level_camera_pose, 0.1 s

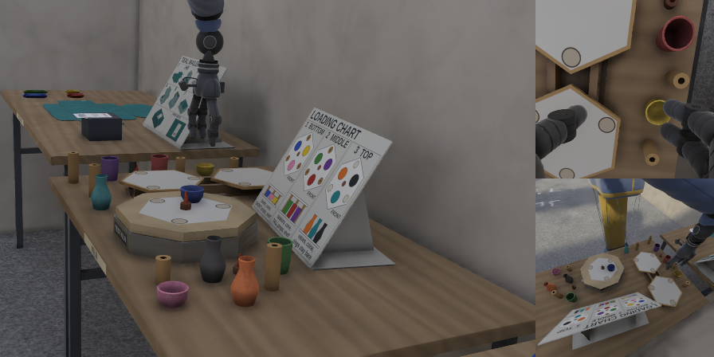R -155 369 1885, -1 100 -1, -44 0 90, 87, tips 0 -56 176, 15 54 178, -15 54 178. Base. Camera 507, 2 25 97, 100 -7 0
R461592721499600499456500590087t500500500i500500500m500500500 B500500500

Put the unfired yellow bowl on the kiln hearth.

R461598733500600500467500594088m500501500
